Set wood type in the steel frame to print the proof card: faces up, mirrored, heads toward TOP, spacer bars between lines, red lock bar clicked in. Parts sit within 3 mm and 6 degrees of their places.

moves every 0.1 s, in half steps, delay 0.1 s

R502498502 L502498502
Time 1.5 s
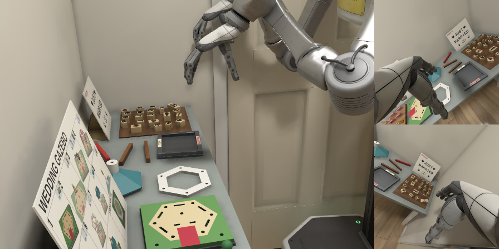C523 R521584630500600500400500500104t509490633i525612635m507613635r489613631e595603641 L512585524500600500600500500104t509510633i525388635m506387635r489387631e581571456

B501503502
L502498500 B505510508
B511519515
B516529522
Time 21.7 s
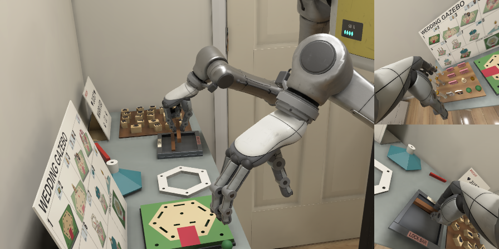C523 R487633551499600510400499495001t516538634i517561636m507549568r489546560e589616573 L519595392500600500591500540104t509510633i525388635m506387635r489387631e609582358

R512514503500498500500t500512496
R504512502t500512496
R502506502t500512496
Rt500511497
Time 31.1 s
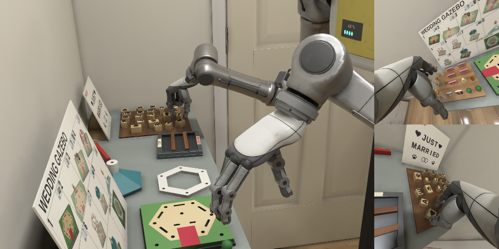C523 R486636590500600500420500560017t515527634i517573636m507547580r489543571e588617569 L519596392500600500591500540104t509510633i525388635m506387635r489387631e609582358

R502514504500502500500
R502520504e506500500
R502520500t501503500i500497500
R502514500t501507500i500494500
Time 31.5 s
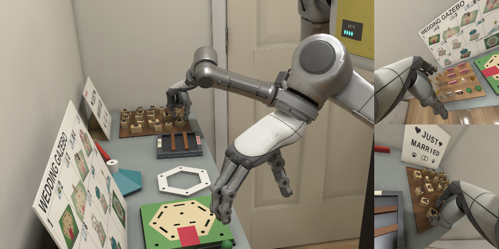C523 R486639590500600500420500561017t515527634i517573636m507547580r489543571e589617568 L519596392500600500591500540104t509510633i525388635m506387635r489387631e609582358

R502506500i500494500
R502502502t501505500i500494500
Rt500503499i500495499
Rt500507498i501492497m500500498r500500498
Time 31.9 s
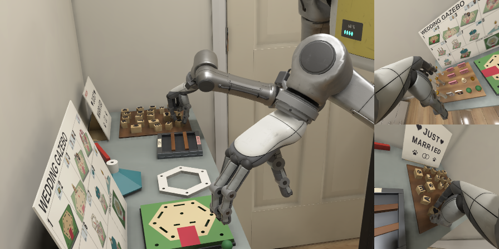C523 R486642590500600500420500560010t515532635i516569636m507547580r489543571e590617568 L519596392500600500591500540104t509510633i525388635m506387635r489387631e609582358

R502498500t501511497i502488496m500500496r500500497
Rt501512496r500500497
Rt501513497i502489497m500500497r500500497
R502494500t501513497m500500497r500500497
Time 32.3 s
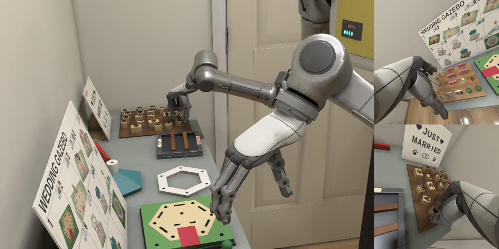C523 R486642590500600500420500560009t516532634i517567635m507548577r489543569e590617568 L519596392500600500591500540104t509510633i525388635m506387635r489387631e609582358

R502470500t501512497m500500497r500500497
R500444498t501512497m500500497r500500497
R499442486500494500500t501512496i501488496m500500497r500501497
R497456466500486498500t501512496m500500497r500501497
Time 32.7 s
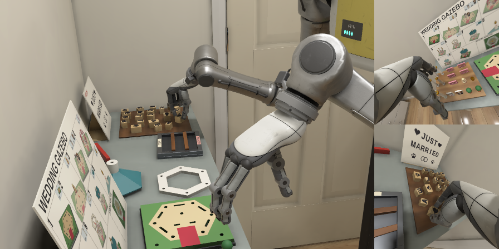C523 R486635590500600500420500561009t516533634i517568636m507548573r489543565e588617569 L519596392500600500591500540104t509510633i525388635m506387635r489387631e609582358

R491474439500476498500t501512497m500500497
R484490417500466500500t501512497m500500497r500501498
R483498402498460500500t501512497m500501498
R484500396498458500500t501512497r500502499e484500499
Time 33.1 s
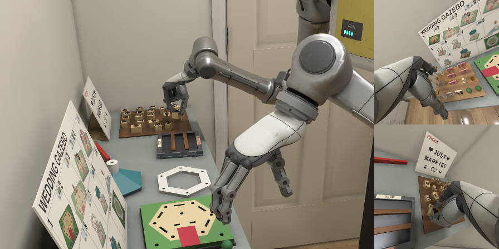C523 R484630578500600501411500546009t516532634i516567635m507548569r489545562e585617569 L519596392500600500591500540104t509510633i525388635m506387635r489387631e609582358

R482498396498458500500t501512497
R482498396498458500500t501512497
R483500400498460500500t501512497
R487502411498464502500t501512497
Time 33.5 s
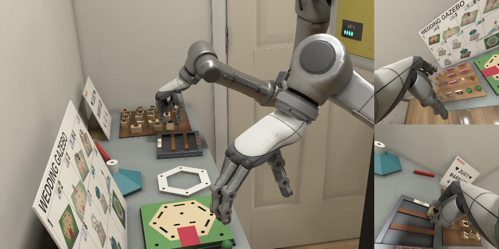C523 R479629555501600501401500517009t516532634i516567635m507549568r489547560e581617568 L519596392500600500591500540104t509510633i525388635m506387635r489387631e609582358

R489504433498472502500t501512497
R493510455498482500500t501512497
R496512476498490500500t501512497
R501514492t501512497
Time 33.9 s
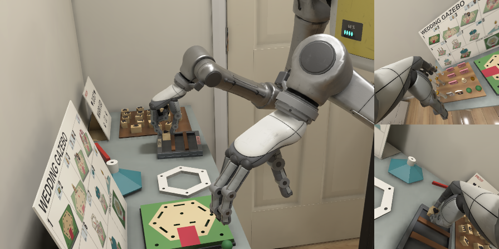C523 R476631540500600501400500496010t516532634i516567635m507549568r489547560e576617567 L519596392500600500591500540104t509510633i525388635m506387635r489387631e609582358

R502510500t501512497
R502506500t501512497
Rt501512497
Rt501512497
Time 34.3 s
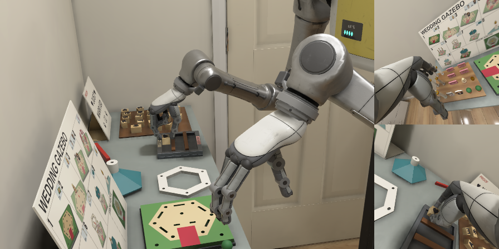C523 R476633539500600500400500494010t516532634i516567635m507549568r489547560e577617566 L519596392500600500591500540104t509510633i525388635m506387635r489387631e609582358

Rt501512497
Rt501512497
R502500502t500512497
R502510502500502500500t500512497
R502520500502506500500t500513497i502489497
R502524500t500513497
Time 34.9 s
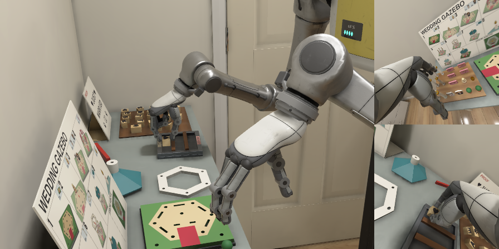C523 R476635539500600500400500495010t516532634i516567635m507549568r489547560e578618566 L519596392500600500591500540104t509510633i525388635m506387635r489387631e609582358

R502522500t500512497
R502516500t500512497
R502510498t500509498i501491498
Rt500503499i500497499
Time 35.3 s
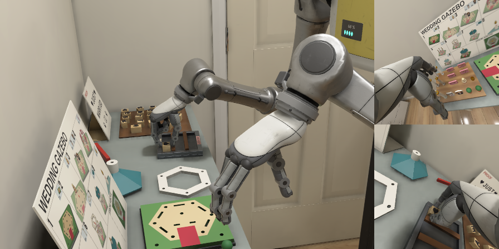C523 R476640539500600501400500497009t516533634i517568636m507549568r489547560e580618565 L519596392500600500591500540104t509510633i525388635m506387635r489387631e609582358

Rt500499500i500500499
Ri500501500
Rt500499500
Rt500499500i500501500
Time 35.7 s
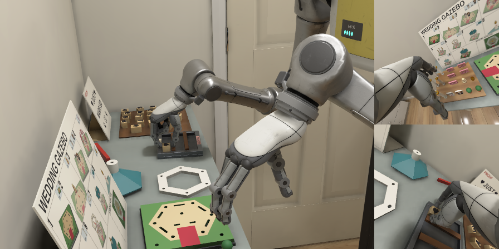C523 R476640539500600501400500497012t515532634i517570636m507549568r489547560e580618564 L519596392500600500591500540104t509510633i525388635m506387635r489387631e609582358

Rt499497500i500502500
Rt499496500i500503500
Rt499496500i500502500
Rt499497500
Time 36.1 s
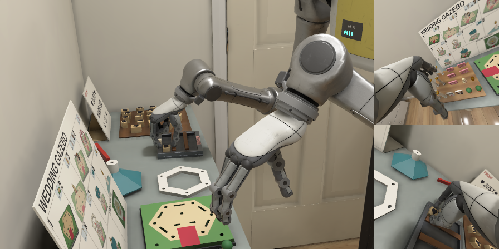C523 R476640539500600501400500497016t515529634i517573636m507549568r489547560e580618564 L519596392500600500591500540104t509510633i525388635m506387635r489387631e609582358

hold
hold
hold
hold
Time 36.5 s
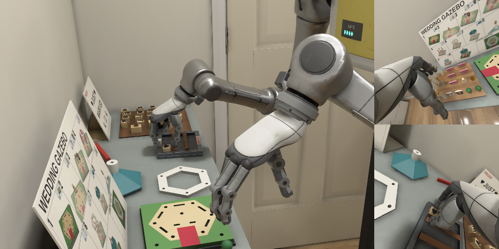C523 R476640539500600501400500497018t515527634i517573636m507549568r489547560e580618564 L519596392500600500591500540104t509510633i525388635m506387635r489387631e609582358

R502482500
R500466504
R493460518500502500500t500501500m500499505r500498504
R485466537t501502500m500498508r500497507
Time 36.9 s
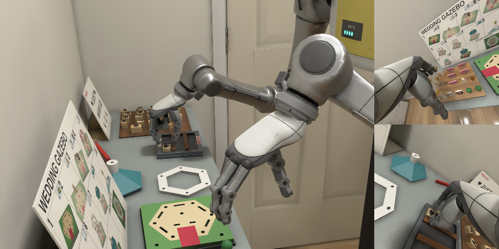C523 R476635539500600501400500497018t515527634i517573636m507549568r489547561e579618565 L519596392500600500591500540104t509510633i525388635m506387635r489387631e609582358

R473480564500504500500m500498508r500497507
R463492589500506500500m500500505r500499506
R458498607500506500500m500500502r500500504
R455498613500506502500m500500502
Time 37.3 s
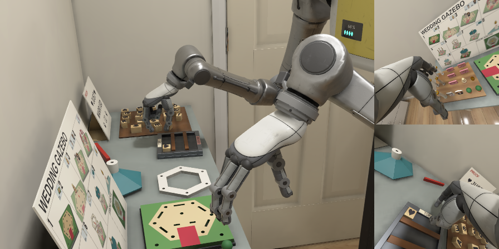C523 R469632555501600501400501501015t515528634i517573636m507547577r489543569e573616571 L519596392500600500591500540104t509510633i525388635m506387635r489387631e609582358

R453498613500506502500m500500502
R453498613500506500500m500500502
R453498613500508500500
R456498611500508502500
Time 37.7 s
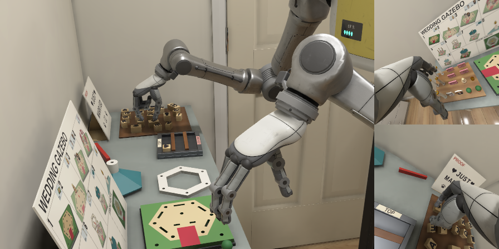C523 R459632579501600501400501505015t515528634i517573636m507546579r489543571e567610583 L519596393500600500591500540104t509510633i525388635m506387635r489387631e609582358

R458496605500506502500
R461498595502506502500
R471504572
R482512547502504502500
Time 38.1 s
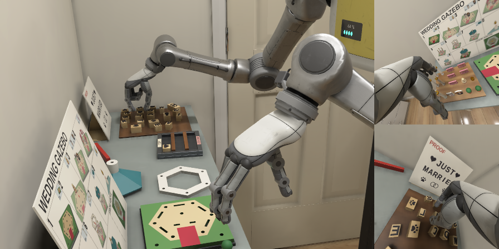C523 R450632601501600500400501509015t515528634i517573636m507546580r489543571e560603592 L519596393500600500591500540104t509510633i525388635m506387635r489387631e609582358

R492514523
R499514508
R502510500
R504506498
